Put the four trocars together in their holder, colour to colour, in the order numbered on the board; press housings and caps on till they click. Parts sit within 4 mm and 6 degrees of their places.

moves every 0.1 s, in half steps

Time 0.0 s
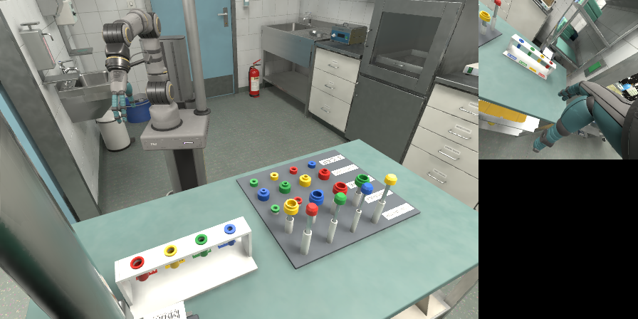C535 R418579426500600500502500400081t513490603i518589604m503590605e413537531

R498500500
R498494500
R498480500e500482500
R499462498e500464500
R499448498e500448498
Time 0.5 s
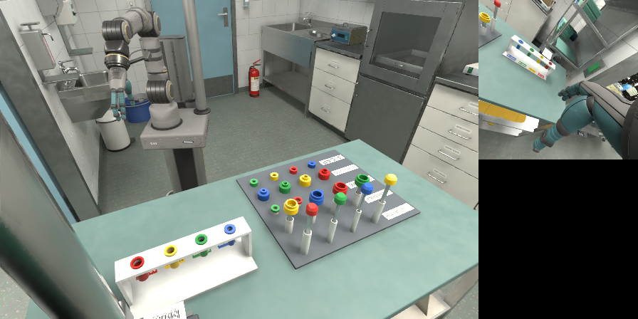C535 R418577427500600500502500400081t513490603i518589604m503590605e413534531

R499446498e500444500
R498454500e500450500
R500472500e500466500
hold
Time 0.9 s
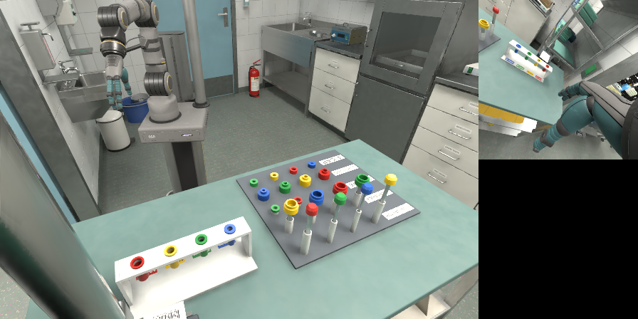C535 R418569427500600500502500400081t513490603i518589604m503590605e413526531

hold
R499498498
hold
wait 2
B502501502
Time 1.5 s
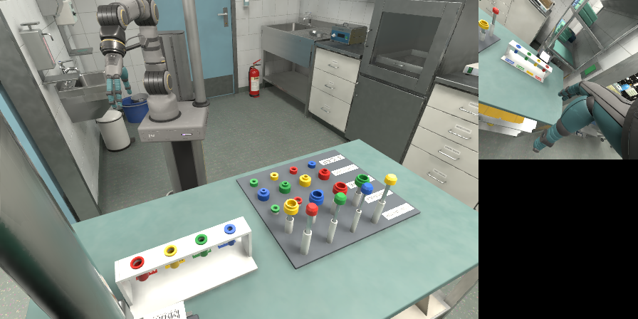C535 R418568426500600500502500400081t513490603i518589604m503590605e413526531

B511502510
B524505522
B537509535
B548512546
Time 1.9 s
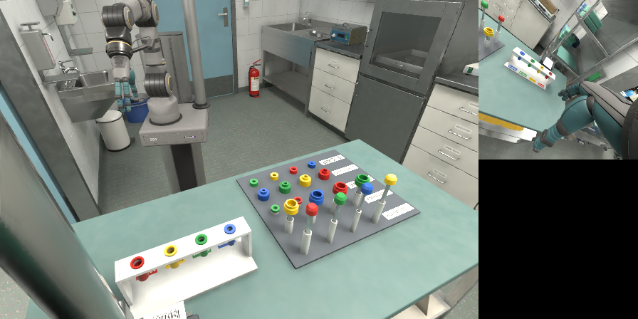C535 R429568417500600500509500400081t513490603i518589604m503590605e416525522

B557515555
B563517560
B565518562
B564517561
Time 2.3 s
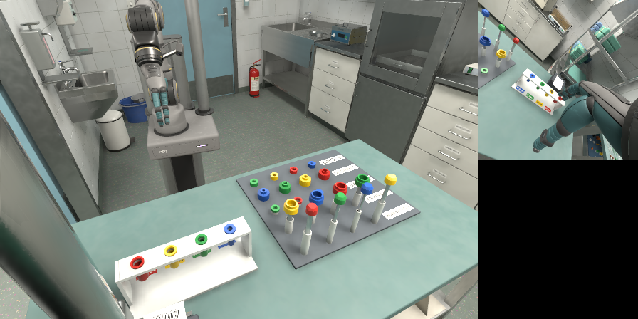C535 R458568396500600500525500403081t513490603i518589604m503590605e427525499

B560516558
B553514552
B543511542
B532508531
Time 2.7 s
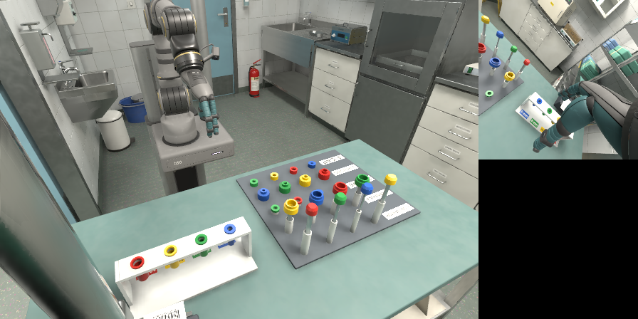C535 R484569383500600500538500408081t513490603i518589604m503590605e440526480

B518504518
hold
hold
hold
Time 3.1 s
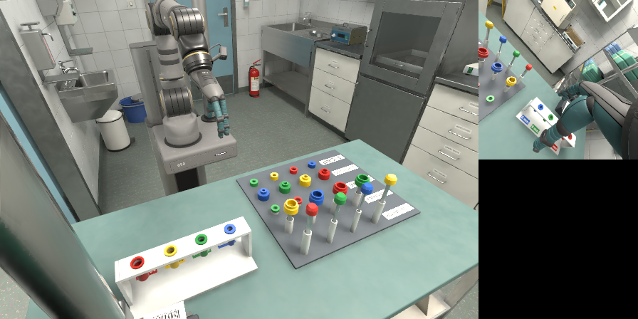C535 R487568383500600500540500408081t513490603i518589604m503590605e443526477

hold
hold
R513482499500498500500t500505501i500495501m500495500
R530466502500494500500t500510501i500490501m500489500
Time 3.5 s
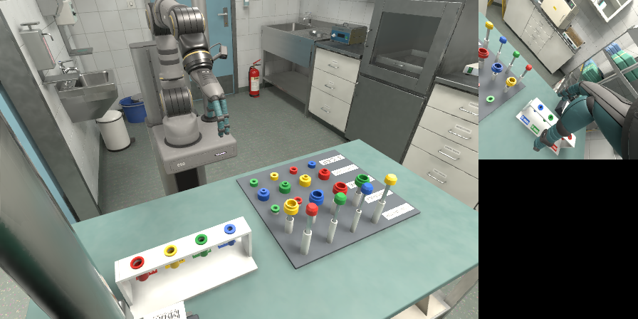C535 R488567383500600500541500409081t513492604i518586605m503587605e443526477

R568466505500486500500t500507502i500495501m500496500
R600482508500478500500t500521502i500487502m500492500
R622512512500474500500t500503500i500497500m500497500
R631536513500472500500t500499499m500496500
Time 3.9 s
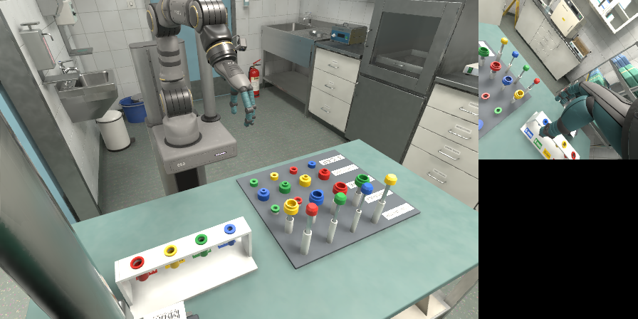C535 R504565384499600500551500414060t513505606i518576606m503579605e445525471

R628556514501472498500t500494498
R627566512501474498500t500509500i500495500m500494500
R622572512501476498500t502530497i499481500m500488499
R622574512498478499500t500503500i500499500m500499500
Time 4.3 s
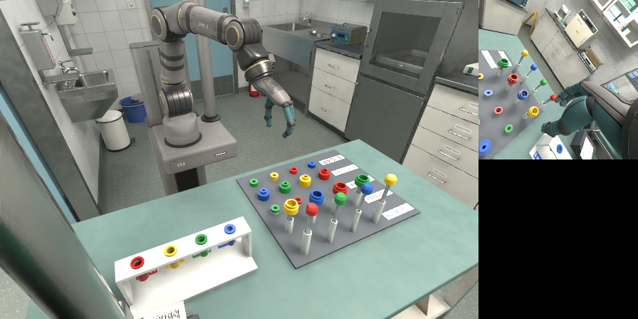C535 R526576386499600500563501423038t513518605i517566606m504570605e451527462

R621576511498480499500t500489499i500507499m500505500
R619578509498480499500
R617580508501482498500
R616584507501484498500
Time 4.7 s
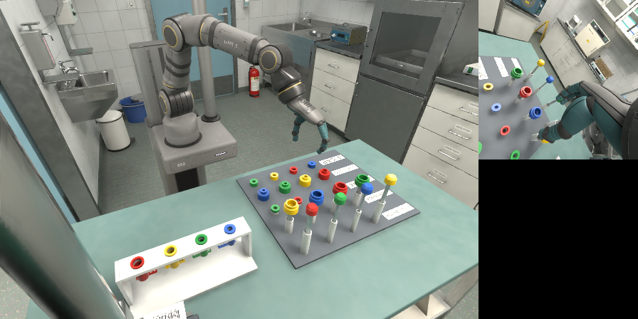C535 R546589388499600500571501430062t513503604i518577605m503577605e461532452

R612588502500488497500t500498500
R608592497498490499500
R597594486
R581594477
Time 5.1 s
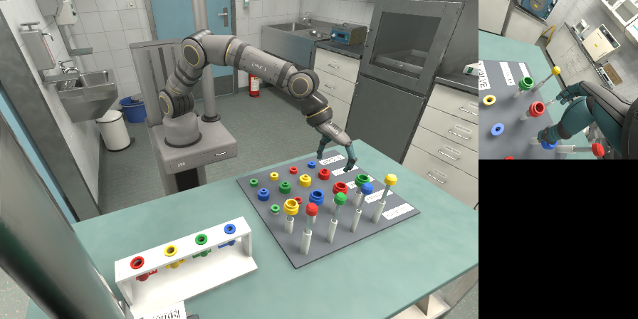C535 R564604388499600500575501434064t513501604i518577605m503577605e474542444

R558584475
R538570478
R518542486
R506520492
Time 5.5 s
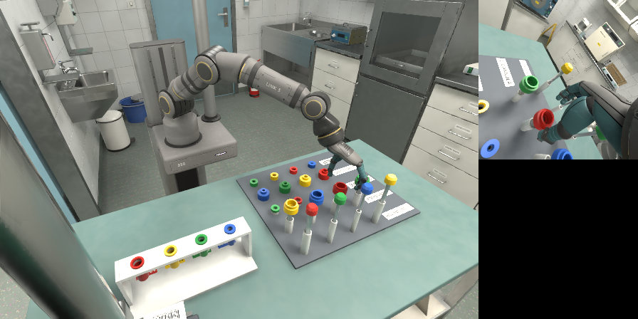C535 R570615384500600500575500434064t513501604i518577605m503577605e483552439

R500504497
hold
hold
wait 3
R496496499
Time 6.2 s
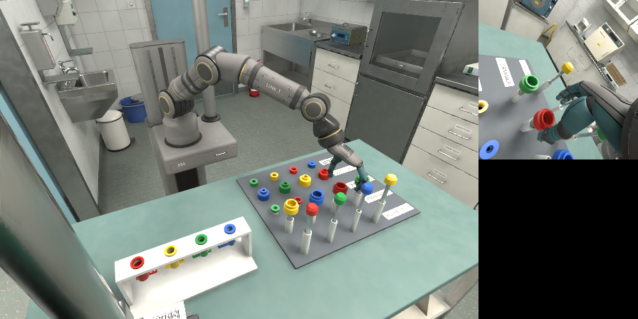C535 R570616384500600500575500434064t513501604i518577605m503577605e483552439

hold
hold
hold
hold
R497524500t500506500i500494500m500494500
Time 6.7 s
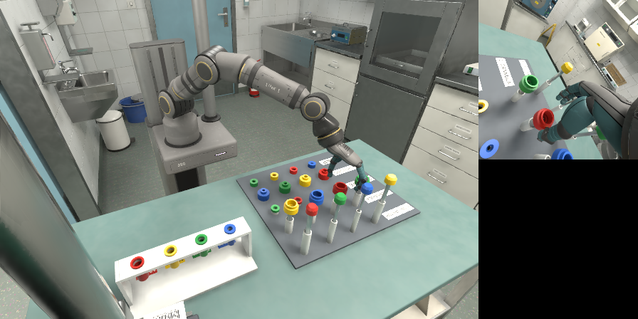C535 R570615384500600500575500434064t513501604i518577605m503577605e483552439

R496546502t500511500i500488500m500489500
R496552502t500512500i500488500m500488500
R497536500t500511500i500488500m500488500
Rt500511500i500495500m500490500
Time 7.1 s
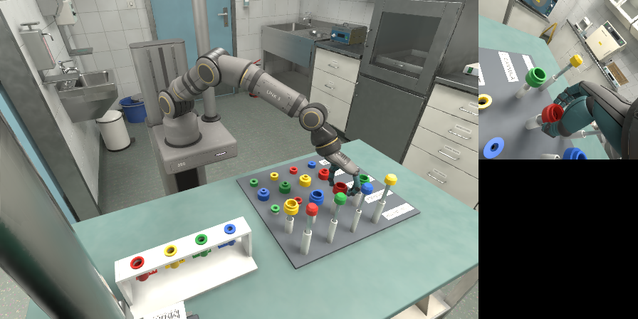C535 R570623385500600500575500434036t513514605i517562605m503563605e484553439

Ri500495500m500495500
Rt500499500i500499500m500500499
Rt500505499i500494499m500498499
Rt501514497i500490498m500495499
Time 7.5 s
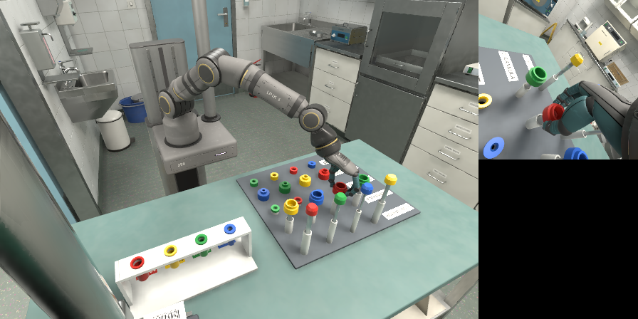C535 R570623385500600500575500434032t513516605i518560605m503561605e484553439

Rt501520495i500487497m500493499
R498488499t501512497i500492498m500496499
R497466498t501513497i499490498m500493498
R497434498
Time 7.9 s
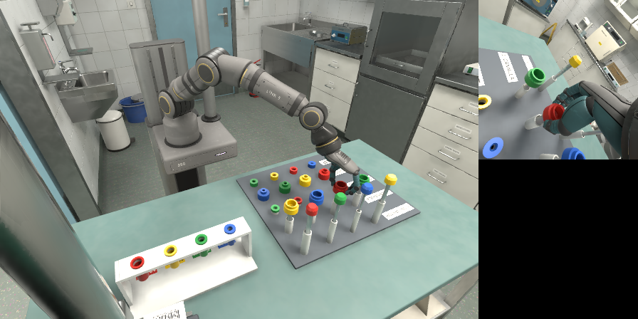C535 R570621385500600500575500434029t513518604i518559605m503560605e484553439

R497400498i499491498
R486380492501504498500
R466376485501506498500t500515497i500491498
R437388472500512500500t500517496i500489497m501493498
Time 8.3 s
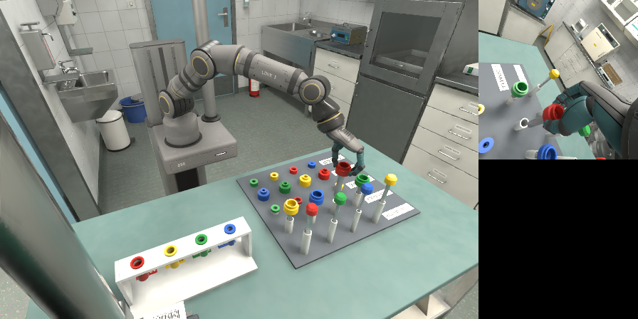C535 R567602383500600500574500432029t513517604i518558605m503559605e480548440

R410406457500516500500t500519495i499488497
R390430448502520501500t501520495m501492498
R379450442502524501500
R373464440502526501500
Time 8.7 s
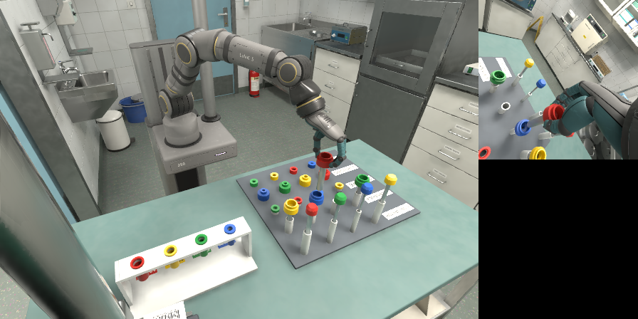C535 R549590375500600500565500424029t513518604i518558605m503559605e471540442

R370470441500528500500t501518496m501493498
R370474438500528500500t500514497i500492498m501494498
R370478438500528500500t501515497i500491498
R370482438500528500500t501514497i499492498m500494498
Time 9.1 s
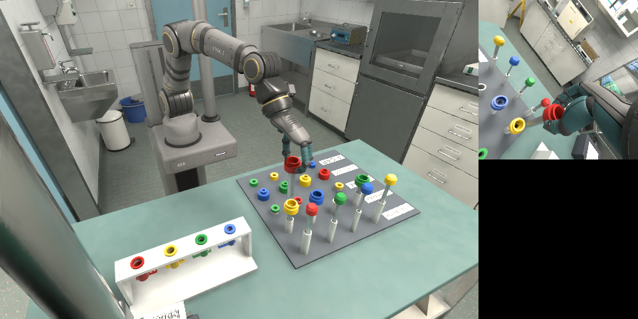C535 R528586365501600500552500415029t513517605i518558605m504560605e462535445

R370486438502530501500i499492498
R370486438500530500500
R369490435502532501500
R368492437499530502500
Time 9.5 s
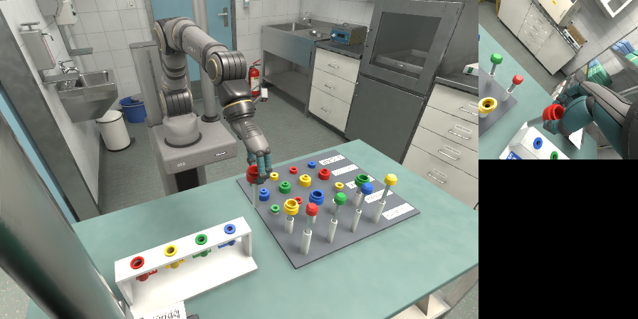C535 R506584354501600501537500407029t513517605i518558605m503559605e456533446

R368494437499530502500
R368496440500530500500
R369498442500530500500
R367502446500532500500
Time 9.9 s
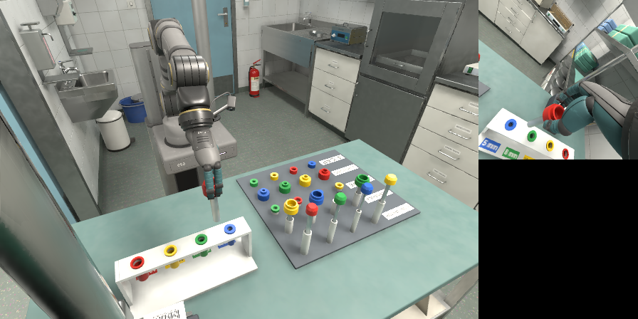C535 R485584344501600500520500402029t513517605i518558605m503559605e452533444

R365504447500530500500
R364508449500530500500
R366512450502530501500
R369520452499528502500
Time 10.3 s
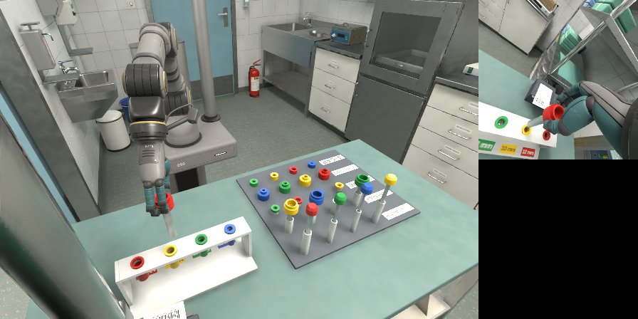C535 R462585336501600501503501400029t513517605i518558605m503559605e448535440

R377530456499526502500
R397542465499522502500
R429548476500516500500
R459544488
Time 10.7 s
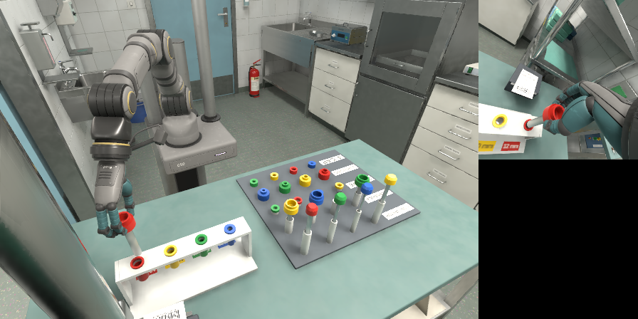C535 R446592330500600500491501400029t513517605i518558605m503559605e445538435

R482528494
hold
hold
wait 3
R503500500
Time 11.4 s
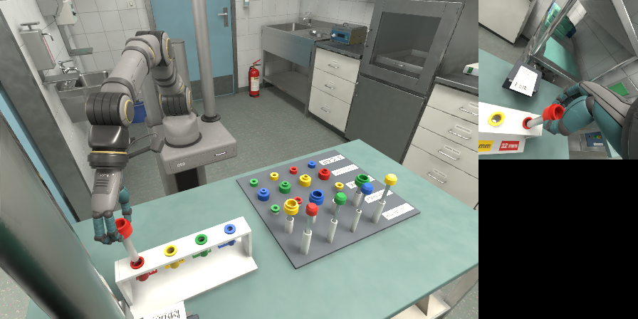C535 R444595330500600500490500401029t513517605i518558605m503559605e444539434

hold
R503500500
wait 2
R501504498
R501508496
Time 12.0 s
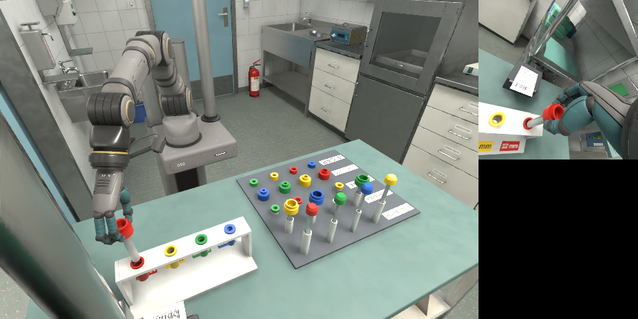C535 R445595330500600500490500401029t513517605i518558605m503559605e444539434

R501516496
R501526496
R503544500500500503500
R504564501499500504500
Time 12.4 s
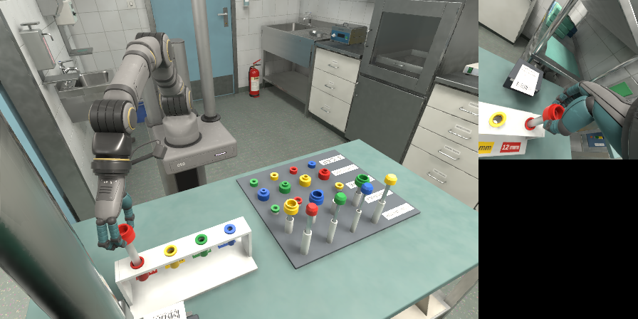C535 R445599329500600500490500401029t513517605i518558605m503559605e445539433

R504584501499500504500
R503594500t499514497m501494498
R500584500
R500564500
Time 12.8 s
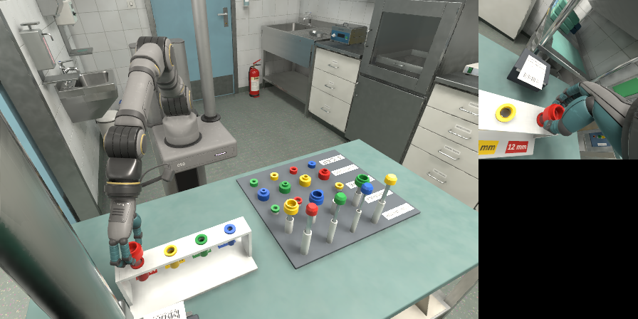C535 R446613329498600500490500401029t512517604i518558605m503559605e446542430

R500536500
hold
hold
hold
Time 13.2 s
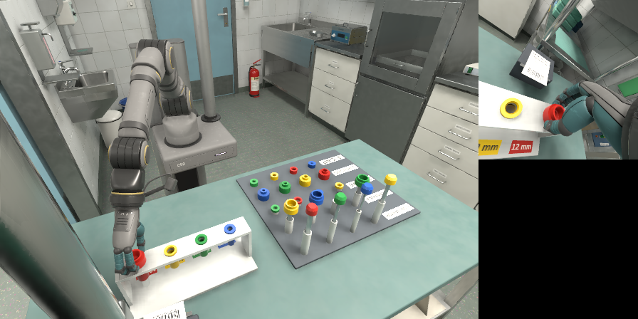C535 R446618329498600500490500401029t512517604i518558605m504560605e446543429

R500498500t501511498i499494499m500495499
R500494500t500504500i500498500m500498500
R500482500t500499500i500501500m500501500
R500468500t500499500i500501500m500501500
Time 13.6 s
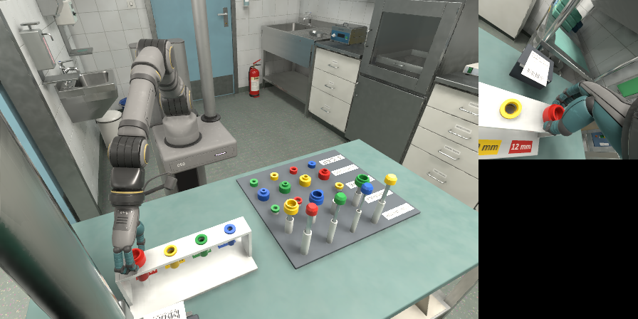C535 R446616329498600500490500401032t512516605i518559606m503561606e446543429

R508444503t500499500i500502500m500502500
R520426510500496500500t500498500i500502500m500502500
R553426526500488500500t500495500i500506500m500505500
R586438542500480500500t500490500i500511500m500510500
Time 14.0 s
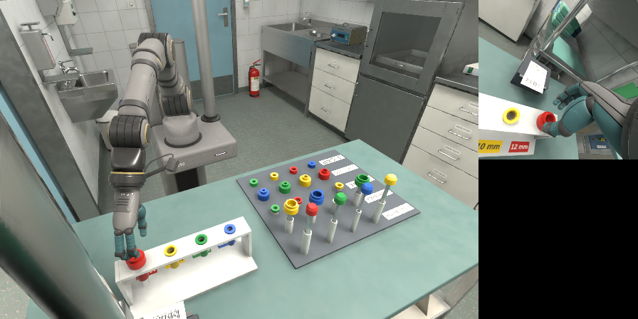C535 R451605332498600500493500400040t512512605i518564606m503565606e447540433

R612460553500474500500t501487500i500515500m500514500
R626476558500472500500
R629490561500470500500m500506499
R630498562501468498500
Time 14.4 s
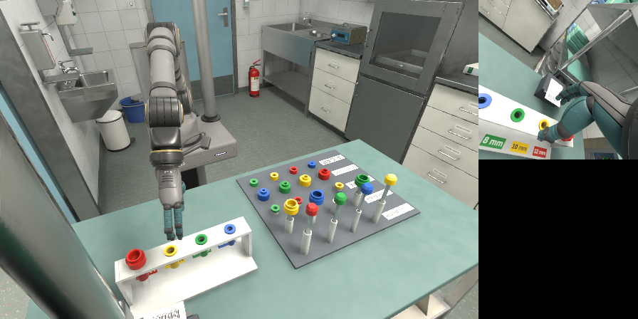C535 R471601341498600499510499400063t513501605i518577606m503577605e450535441

R630502562503468500500
R629504564503468500500
R629506564500468500500t500501500
R628508565501468498500
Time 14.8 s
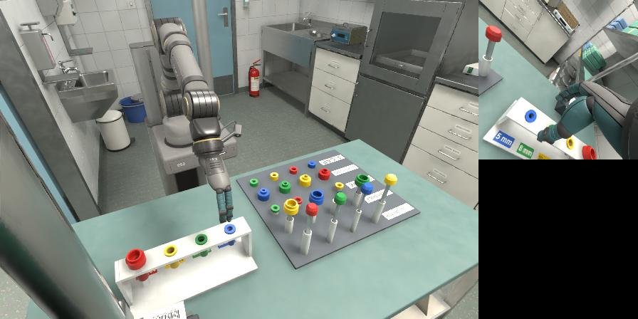C535 R493602352498600499528500404064t513501605i518577606m503577605e454533445

R627508567501466498500
R625510570501466498500
R623514572501466498500
R622520571501466498500
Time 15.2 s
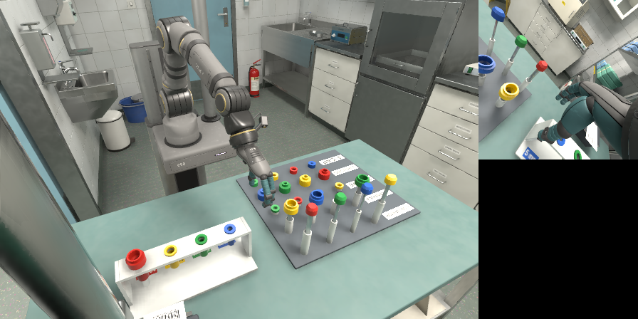C535 R514604364499600500546500411064t513501605i518577606m503577605e457533447

R616534554501468498500e528516481
R606548534501472498500e533526467
R581556511501480498500
R554554500501488498500
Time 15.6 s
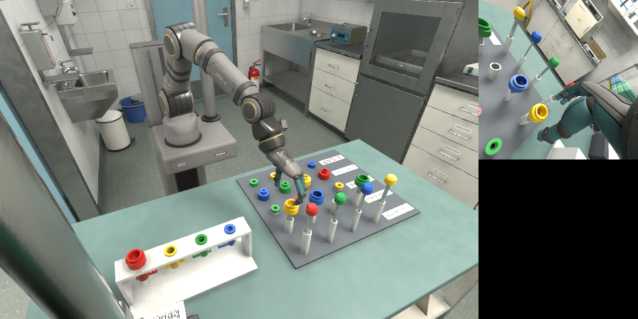C535 R531612369499600500559501419064t513501605i518577606m503577605e463536443

R528536495
hold
hold
R498500499
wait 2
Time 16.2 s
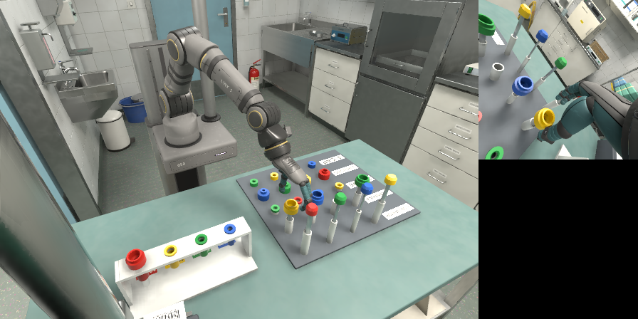C535 R533615369500600500560500420064t513501605i518577606m503577605e465539441

R498500499
hold
R497500498
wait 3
R497524500t500502500i500499500m500497500
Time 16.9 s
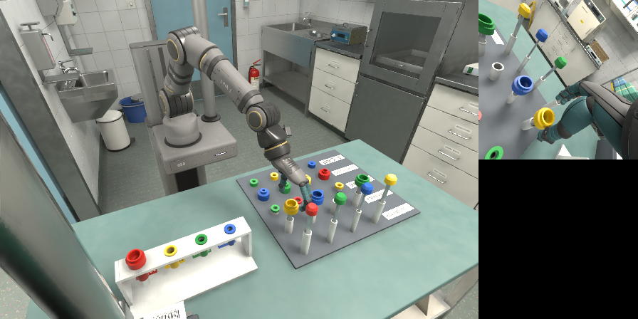C535 R533616369500600500560500420064t513501605i518577606m503577605e465539441

R497546500t500507500i500493500m500491500
R497550500t500511500i500489500m500488500
R500534500t500511500i500490500m500488500
R500516500t500510500i500489500m500488500
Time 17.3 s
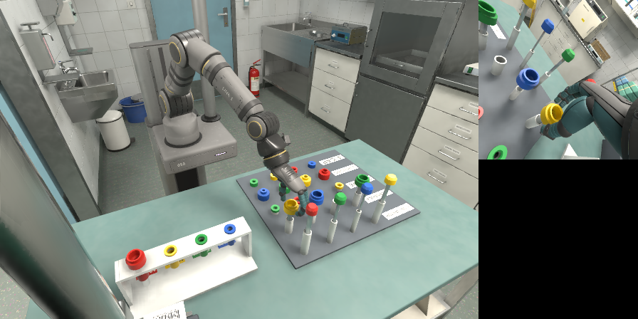C535 R533622369500600500560500420044t513511605i518567606m503566605e467540439

Rt500510500i500495500m500495500
Rt500505500i500494500m500495500
Rt500501499i500497499m500498499
Rt500508498i500492498m500495498
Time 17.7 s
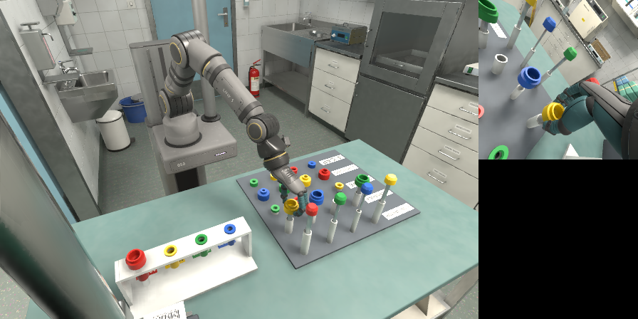C535 R533623369500600500560500420033t513515605i518561606m503561605e467540439

Rt501516496i499490497m500493498
R498486499t501513498i499493499m500495499
R498466499t501514497i499492498m501494499
R498434499
